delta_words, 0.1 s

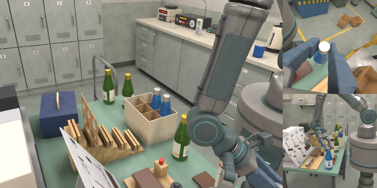R 334 445 363, 75 62 -23, -28 -1 -96, 29. Base. Camera 628, 1 46 89, 100 -3 0

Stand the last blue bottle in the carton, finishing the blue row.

R left 1 up 5 cw 1 close 28 B500500500
